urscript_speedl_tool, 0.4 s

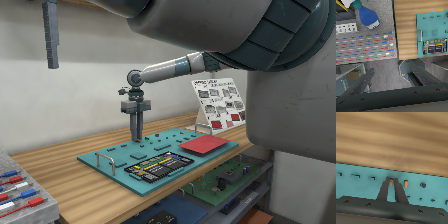R -135 312 977, 0 100 0, 69 0 72, 18. L -270 -4 411, 0 100 0, 66 0 75, 128. Base. Camera 345, 0 20 98, 100 0 0

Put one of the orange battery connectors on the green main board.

speedl(in_tool([0.000, 0.000, 0.000, 0.00, 0.00, 0.00]), a=5) # right
rq_move(234) # right
speedl(in_tool([0.000, 0.000, 0.000, 0.00, 0.00, 0.00]), a=5) # left
rq_move(0) # left
set_base([0.000, 0.000, 0.000])
